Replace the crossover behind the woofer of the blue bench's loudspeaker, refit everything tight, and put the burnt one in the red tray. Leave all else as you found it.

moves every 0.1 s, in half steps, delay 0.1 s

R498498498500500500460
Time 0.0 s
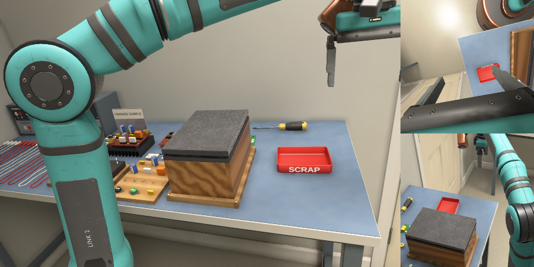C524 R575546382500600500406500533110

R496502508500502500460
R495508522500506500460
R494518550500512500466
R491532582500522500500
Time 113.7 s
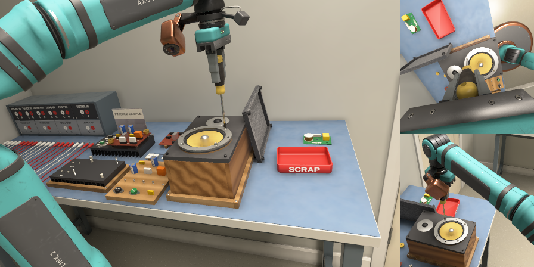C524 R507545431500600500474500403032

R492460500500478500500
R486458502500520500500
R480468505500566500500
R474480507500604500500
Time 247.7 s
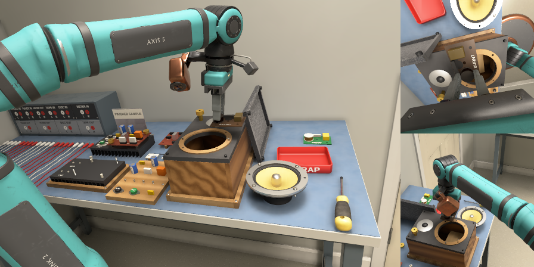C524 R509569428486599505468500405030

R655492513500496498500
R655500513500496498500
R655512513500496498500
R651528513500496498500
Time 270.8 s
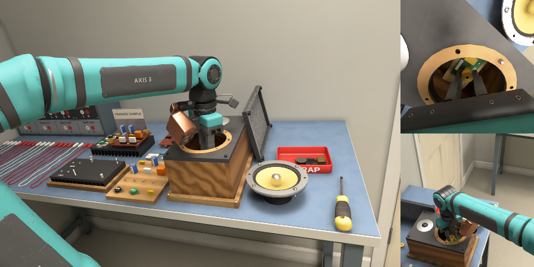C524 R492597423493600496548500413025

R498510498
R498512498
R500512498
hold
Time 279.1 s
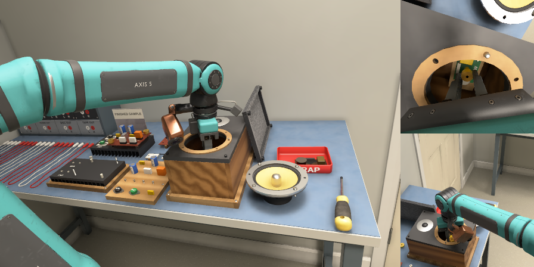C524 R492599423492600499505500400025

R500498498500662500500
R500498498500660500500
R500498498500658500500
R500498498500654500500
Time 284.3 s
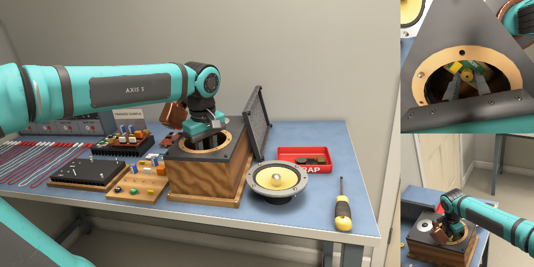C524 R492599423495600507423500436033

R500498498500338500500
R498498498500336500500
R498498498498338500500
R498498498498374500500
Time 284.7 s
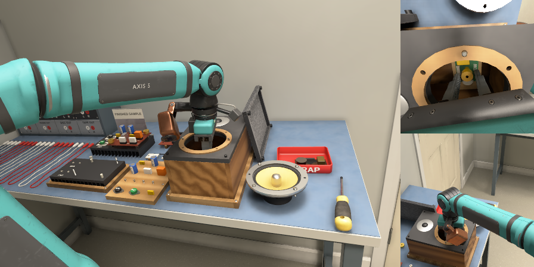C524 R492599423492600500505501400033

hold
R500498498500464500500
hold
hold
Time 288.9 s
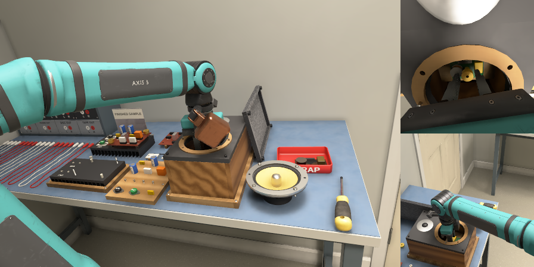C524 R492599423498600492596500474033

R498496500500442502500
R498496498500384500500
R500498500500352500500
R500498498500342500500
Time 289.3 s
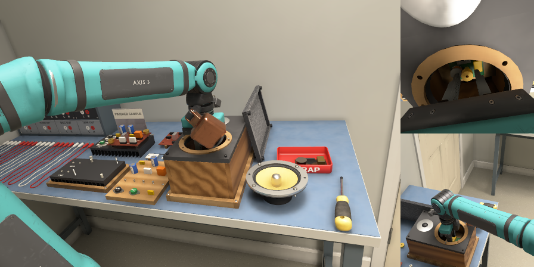C524 R492599423499600492599500490033

R500498498498338500500
R500498498500338500500
R500498498500340498500
R500498498500344500500
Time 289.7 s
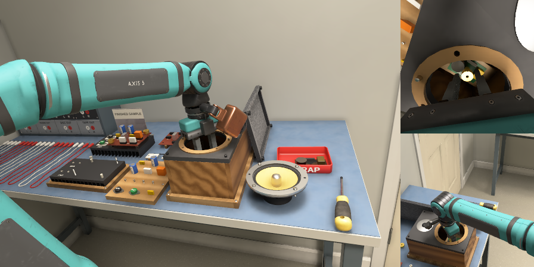C524 R492599423505600493582500558033

R498498498502346500500
R498498500500348500500
R500498498502350500500
R500498498502352500500
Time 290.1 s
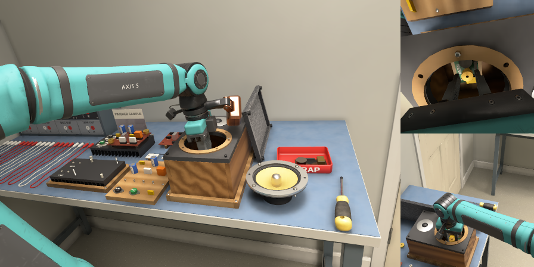C524 R492599423508600499506501600033

R500498498502352500500
R500498498502352500500
R500496500502352500500
R500498498500352500500
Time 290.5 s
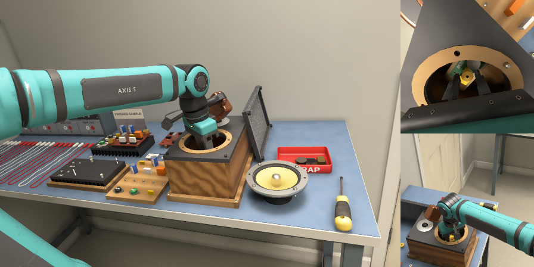C524 R492599423507600505443500582033

R500498498500352500500
R498498498500352500500
R498498498500352500500
R500498498500350500500
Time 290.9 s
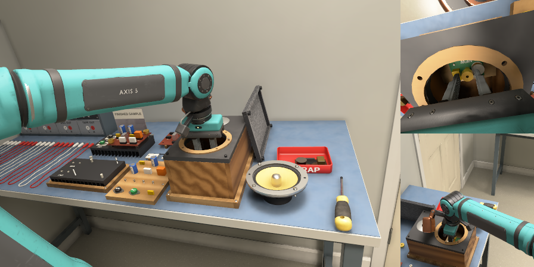C524 R492599423501600508401500511033

R500498498500348502500
R500498498500344502500
R500498500500342502500
R498498498500340502500
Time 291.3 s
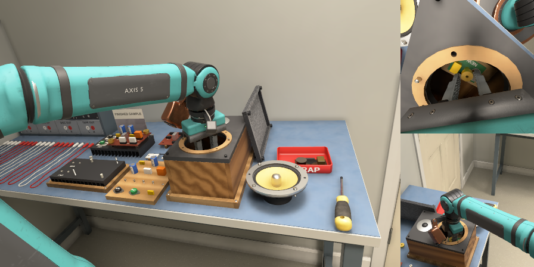C524 R492599423496600507416500446033

R498498498500338500500
R498498498500336500500
R500498498500334500500
R500498498500350500500
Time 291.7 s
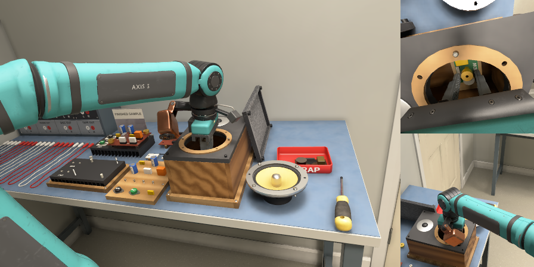C524 R492599423492600501493500400033

R500498498498394500500
hold
hold
R498498498500492500500
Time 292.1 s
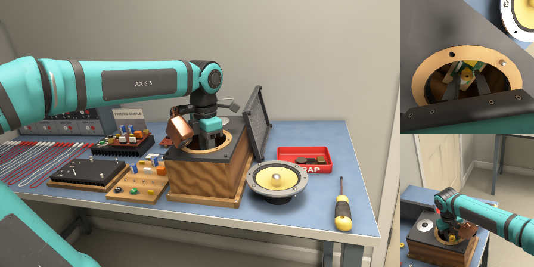C524 R492599423493600496546500411033

hold
hold
hold
R500500500500500500467
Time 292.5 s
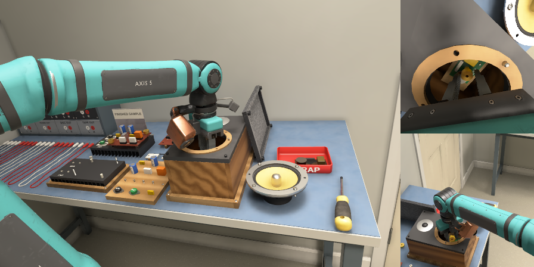C524 R492599423493600496548500412033

hold
hold
hold
R500500498500518500500
R500500498500562500500
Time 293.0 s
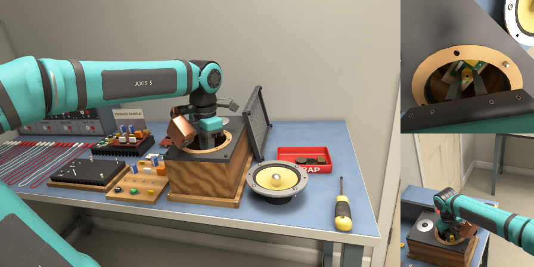C524 R492599423493600496548500412024

R500500498500608500500
R500500498500642500500
R500500498500658500500
R500500498500662500500
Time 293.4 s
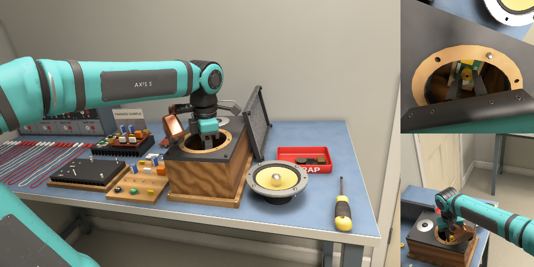C524 R492599423491600500500500400024

R500500498500662500500
R500500498500660500500
R500500498500658500500
R500500498500656500500
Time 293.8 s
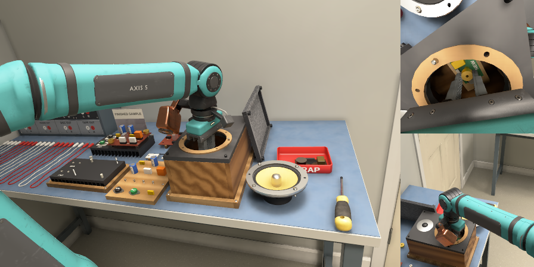C524 R492599424494600506434500425024

R500500498500654500500
R500500498500650500500
R500500498500650500500
R500500498500648500500
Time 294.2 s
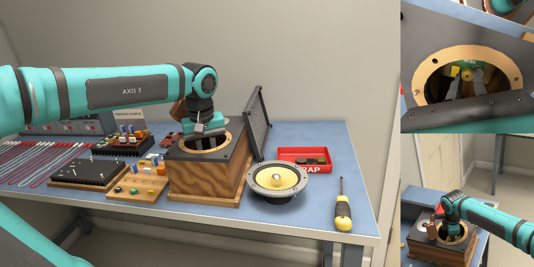C524 R492599424499600509400500495024

R500500498500648500500
R500500496500648500500
R500500498500648500500
R498500498500648500500
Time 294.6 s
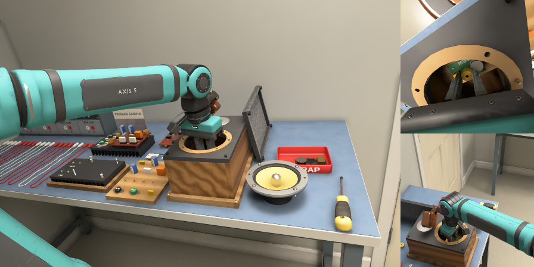C524 R492599424505600507424500565024

R498500498500648500500
R498500498500648500500
R498500498500650500500
R498500498500652500500
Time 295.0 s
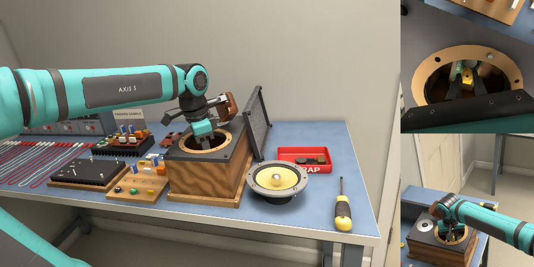C524 R492599423509600500499500600024

R498500498500654500500
R498500498500658500500
R498500498500660500500
R498500498500662500500
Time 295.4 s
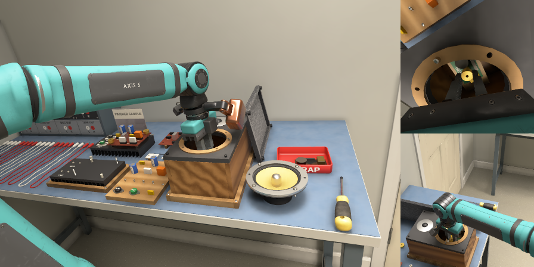C524 R492599423507600495563500578024

R498500498500662500500
R498500498500664500500
R498500500500658500510
R498500500500620500509
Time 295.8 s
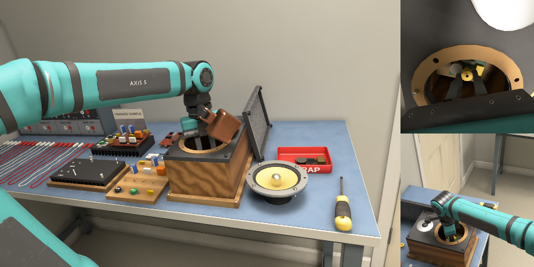C524 R492599423500600492600500496024

R500498500500574500500
R500498498
R500496498500504502500
R498498498500456500500
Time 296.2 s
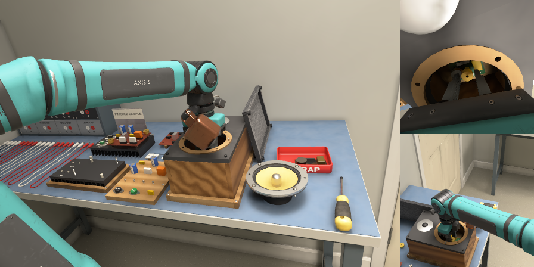C524 R492599423497600492590500456033

R500496498500406500500
R500496498500366500500
R500496498500346500500
R500498498500340500500
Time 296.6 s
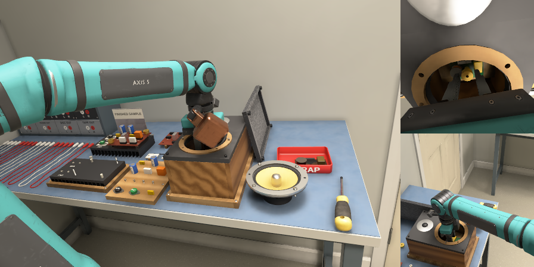C524 R492599423500600492600500497033

R498498498500338500500
R498498498500338500500
R500498500500340498500
R500498498500344498500
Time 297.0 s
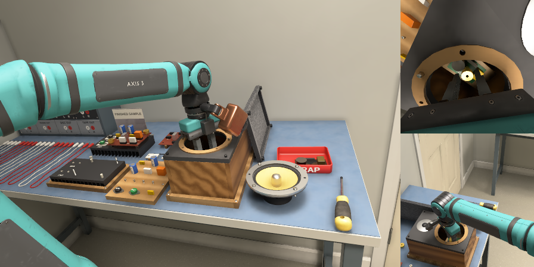C524 R492599423506600494570501572033

R500498500502348500500
R498498498500350500500
R500498498502352500500
R500498498502352500500
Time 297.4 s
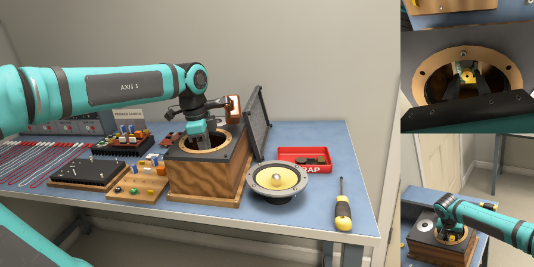C524 R492599424509600500498500600033

R500498498502352500500
R500498498500350500500
R498498500500350500500
R500498498500352500500
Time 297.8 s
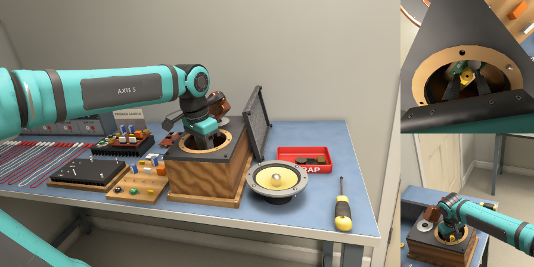C524 R492599423507600505437500578033

R500498498500352500500
R500498498500352500500
R498498498500352500500
R498498498500350502500
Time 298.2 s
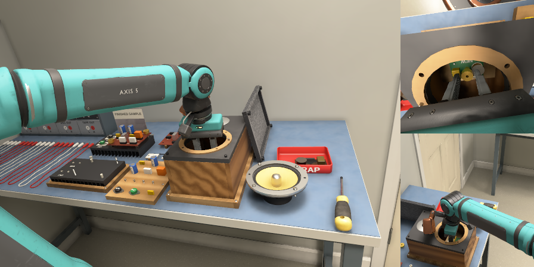C524 R492599423502600508401501513033

R498498498500348502500
R500498498500344502500
R500500498500340502500
R500498498500338502500
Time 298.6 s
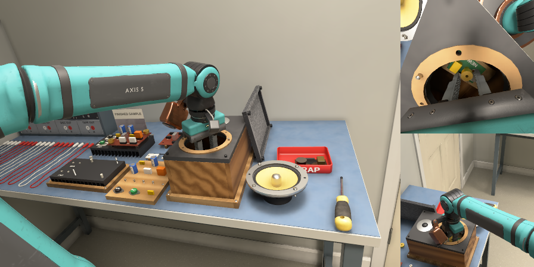C524 R492599423495600507420500440033

R500498498500338500500
R500498498500336500500
R500498498500336500500
R498498498500366500500
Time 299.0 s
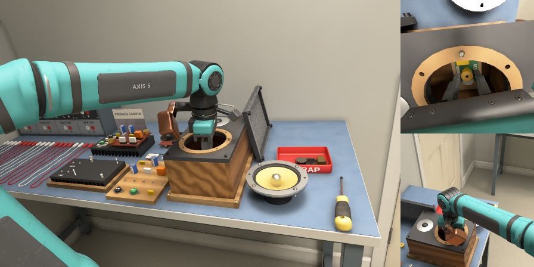C524 R492599423492600501491500400033

R498498498498412500500
hold
hold
hold
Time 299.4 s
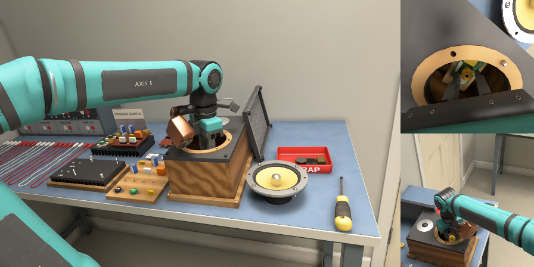C524 R492599423492600496546500411033

hold
R500498500500500500467
hold
hold
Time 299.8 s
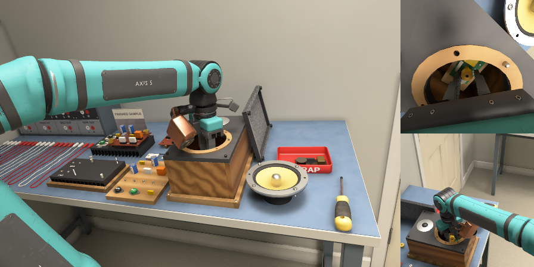C524 R492599423493600495548500412025

hold
R500498498502502500500
R500498498502534500500
R500498498502582500500
R500498498500626500500
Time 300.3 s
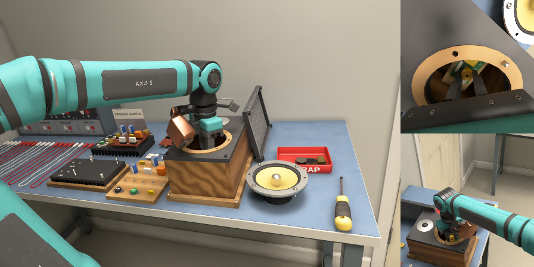C524 R492599423492600496537500407025

R500498498500650500500
R500498498500660500500
R500498498500662500500
R500498498500662500500
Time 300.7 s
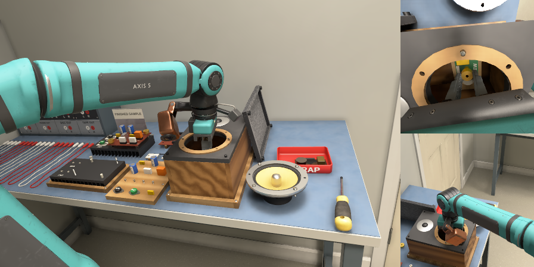C524 R492599423492600502471500404025

R500498498500660500500
R500498498500656498500
R500498498500654498500
R500498498500652498500
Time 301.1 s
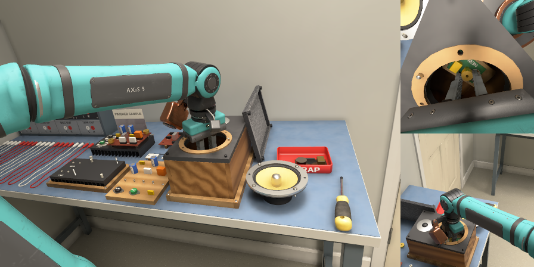C524 R492599424497600508406500465025

R500498498502650500500
R500498498502648500500
R500498498502648498500
R500498498500648498500
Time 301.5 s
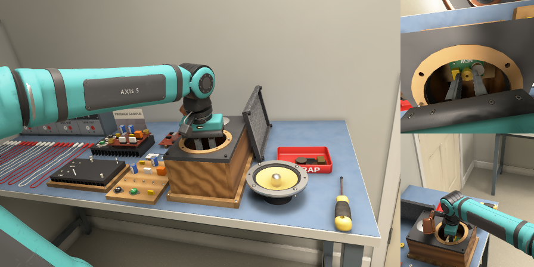C524 R492599424503600508408500539025

R500498498500648498500
R500498498500648498500
R498498498500648498500
R498498498500650498500
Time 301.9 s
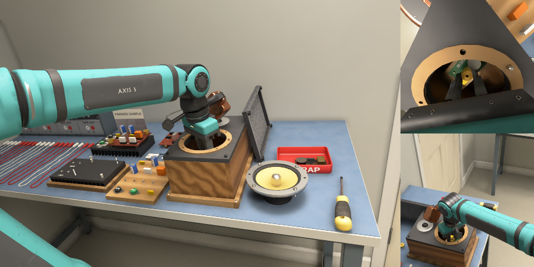C524 R492599424507600504452500588025

R498498498500650498500
R498498498500650500500
R498498498500652500500
R498498498500654500500
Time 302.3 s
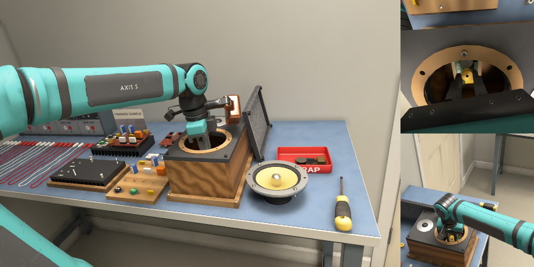C524 R492599423508600498526500597025

R498498498500658500500
R500498498500646500500
R500498498500474500500
hold
